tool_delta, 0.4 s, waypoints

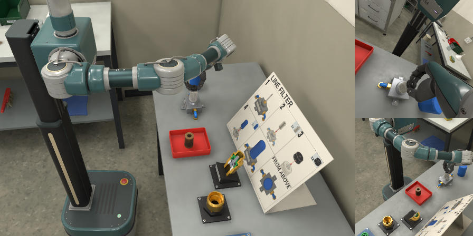R 86 849 1047, 0 100 0, -99 0 11, 21, tips 16 30 124, 24 67 125, 6 66 125, -10 43 56, -22 42 51. Base. Camera 968, 1 70 71, 100 -1 0

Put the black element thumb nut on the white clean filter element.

R502500500499500610486t503526490i498484495m500488496r500500500l501499501 B500499499
